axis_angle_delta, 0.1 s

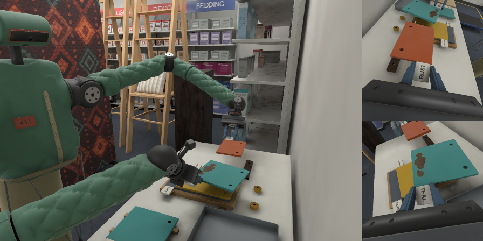R 703 268 103, -6 76 -64, 100 8 0, 35. L 627 658 109, 22 -74 -63, -96 -29 0, 35. Camera 1125 -296 530, -61 73 -30, 77 64 -1

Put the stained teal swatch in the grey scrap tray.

right position: 2.0 -1.1 0.0; rotation: 0.01 -0.03 -1.00 12.3; gripper: 2.5
left position: 0.0 0.0 0.0; rotation: -0.71 -0.60 -0.36 0.1; gripper: 2.5
